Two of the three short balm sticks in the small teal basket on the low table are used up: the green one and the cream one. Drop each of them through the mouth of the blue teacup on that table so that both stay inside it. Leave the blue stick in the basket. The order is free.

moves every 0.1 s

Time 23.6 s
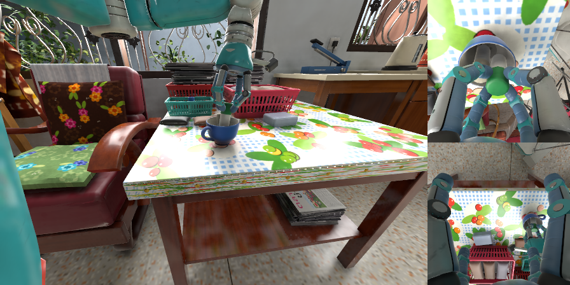C526 R549461295500600500422500562126t500427623i572500623m500572623r428500623e591421237 L506517337484598486578504438022t500517623i519500623m500482623r483500622e443470349

Lm502513494
Lm502513494
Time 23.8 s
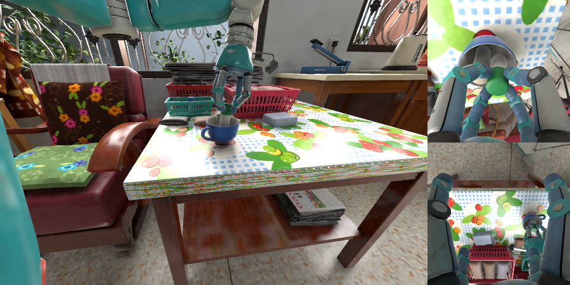C526 R549461295500600500422500562126t500427623i572500623m500572623r428500623e591421237 L506517338484598486578504438022t500517623i519500623m500482623r483500622e443470349

Lm502513494
Lt500493497i491500496m501510496r508500497
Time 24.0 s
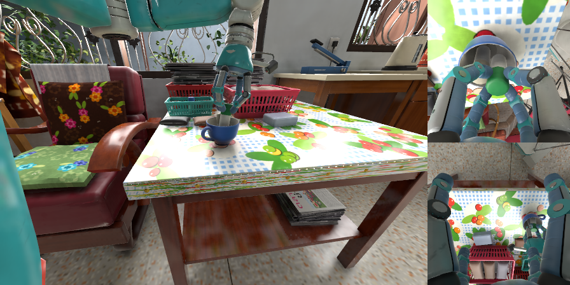C526 R549461295500600500422500562126t500427623i572500623m500572623r428500623e591421237 L506517338484598486578504438022t500517623i519500623m500482623r483500622e443470349

Lt500498499i497500499m500503499r503500499
Lt500501500i501500500m500499500r499500500
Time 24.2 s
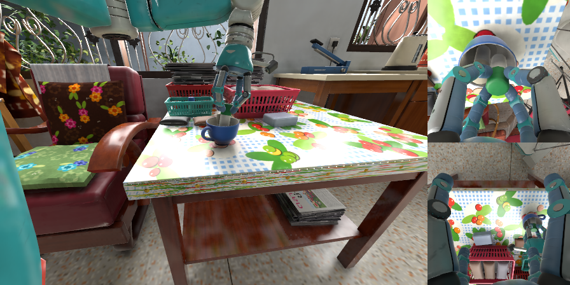C526 R549461295500600500422500562126t500427623i572500623m500572623r428500623e591421237 L506517338484598486578504438025t500519624i520500623m500481624r482500623e443470349

Lt500502500i502500500m500498500r498500500
Lt500503500i503500500m500497500r497500500
Lt500504500i504500500m500496500r496500500
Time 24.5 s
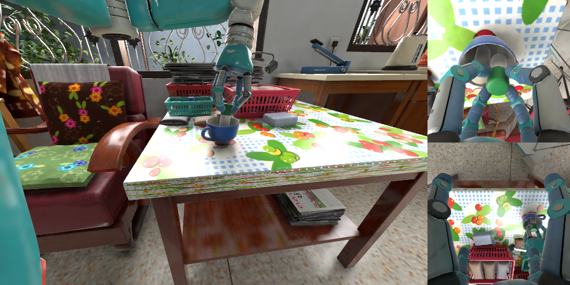C526 R549461295500600500422500562126t500427623i572500623m500572623r428500623e591421237 L506517338484598486578504438028t500521624i522500623m500479623r481500623e443470349

Lt500506500i505500500m500494500r494500500
Li503500500
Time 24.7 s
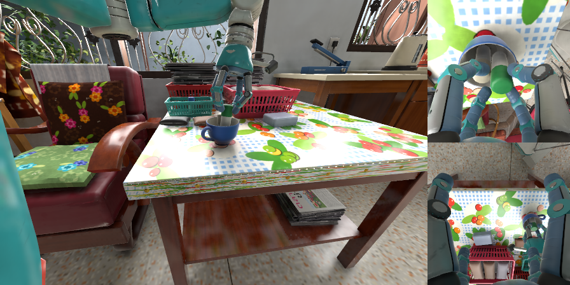C526 R549461295500600500422500562126t500427623i572500623m500572623r428500623e591421237 L506517338484598486578504438035t500524624i525500623m500476623r477500623e443470349

Lr496500500
Lm500499500
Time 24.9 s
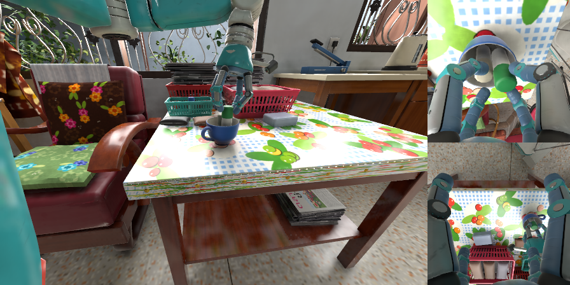C526 R549461295500600500422500562126t500427623i572500623m500572623r428500623e591421237 L506517338484598486578504438038t500526624i525500623m500474623r475500623e443470349

hold
hold
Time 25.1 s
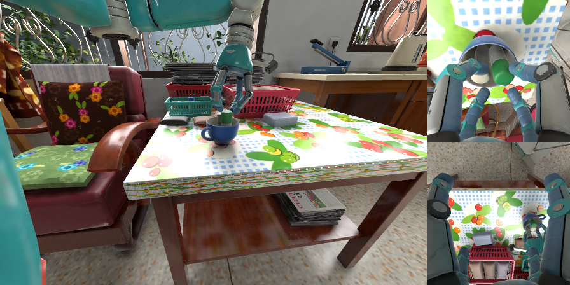C526 R549461295500600500422500562126t500427623i572500623m500572623r428500623e591421237 L506517338484598486578504438038t500526624i525500623m500474623r475500623e443470349

hold
L500491499t500502500i502500500m500498500r498500500
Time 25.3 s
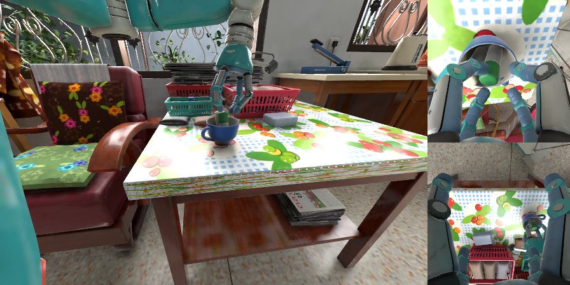C526 R549461295500600500422500562126t500427623i572500623m500572623r428500623e591421237 L506517338484598486578504438039t500526624i525500623m500474623r474500623e443470349

L500481500t500510500i511500500m500490500r489500500e501485499
L500471500t500513500i514500500m500486500r486500500e501472498
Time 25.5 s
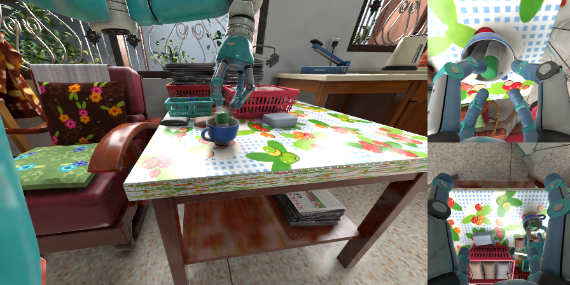C526 R549462295500600500422500562126t500427623i572500623m500572623r428500623e591422237 L506513338484598486578504438049t500532624i531500623m500469624r469500623e443468349

L500465499e501469498
L500466500e501471497
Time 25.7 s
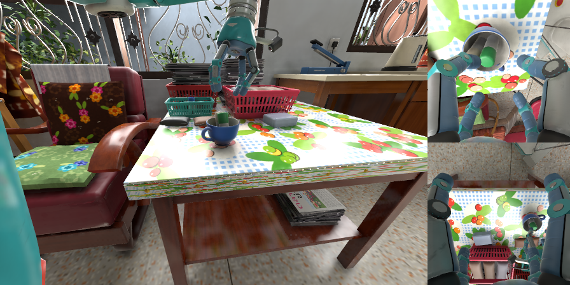C526 R549461295500600500422500562126t500427623i572500623m500572623r428500623e591421237 L506504338484598486578504438063t500539624i538500623m500462624r462500623e443459349

L500470501e502474496
L500475499
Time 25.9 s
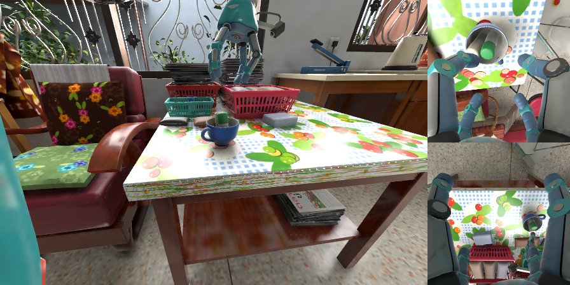C526 R549462295500600500422500562126t500427623i572500623m500572623r428500623e591422237 L507499338484598486578504438066t500539624i539500623m500460624r461500623e443455348

L499486499
L500494501
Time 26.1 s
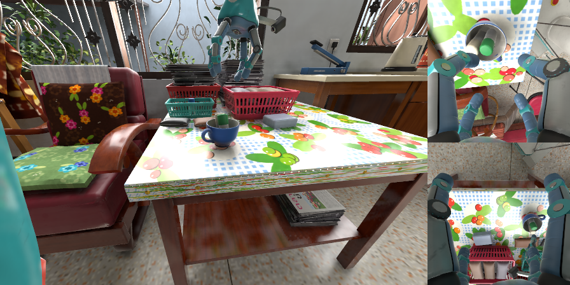C526 R549462295500600500422500562126t500427623i572500623m500572623r428500623e591422237 L507497338484598486578504438066t500539624i540500623m500460624r460500623e443453347

hold
hold
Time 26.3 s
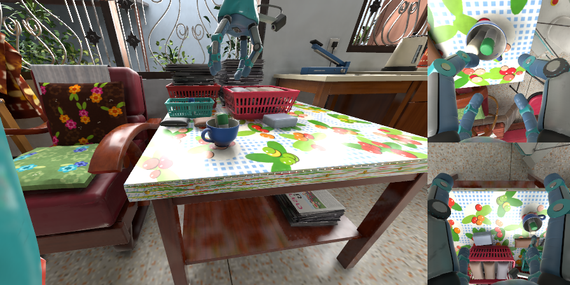C526 R549462295500600500422500562126t500427623i572500623m500572623r428500623e591422237 L507497338484598486578504438066t500539624i540500623m500460624r460500623e443453347

hold
hold
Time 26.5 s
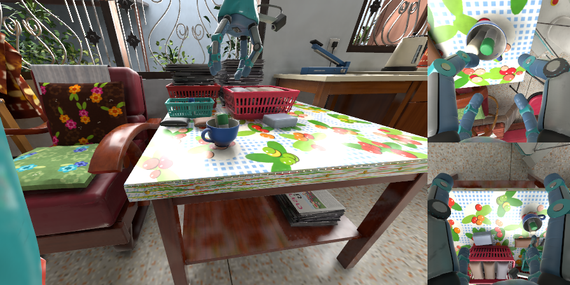C526 R549462295500600500422500562126t500427623i572500623m500572623r428500623e591422237 L507497338484598486578504438066t500539624i540500623m500460624r460500623e443453347

hold
hold
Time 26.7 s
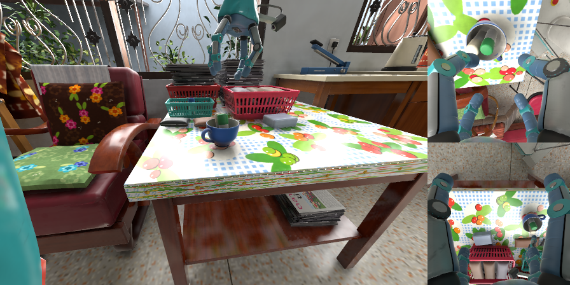C526 R549462295500600500422500562126t500427623i572500623m500572623r428500623e591422237 L507497338484598486578504438066t500539624i540500623m500460624r460500623e443453347

hold
hold
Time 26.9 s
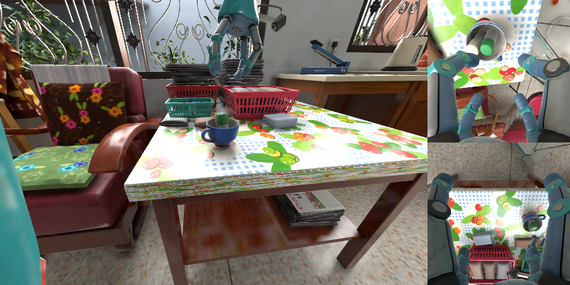C526 R549462295500600500422500562126t500427623i572500623m500572623r428500623e591422237 L507497338484598486578504438066t500539624i540500623m500460624r460500623e443453347

hold
hold
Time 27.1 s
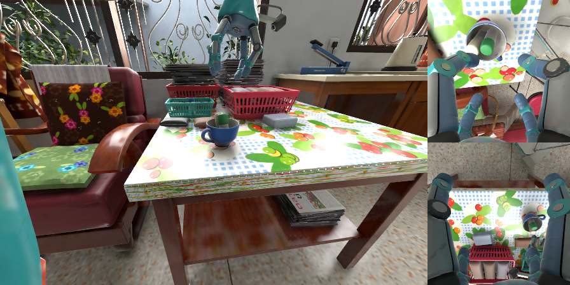C526 R549462295500600500422500562126t500427623i572500623m500572623r428500623e591422237 L507497338484598486578504438066t500539624i540500623m500460624r460500623e443453347

done
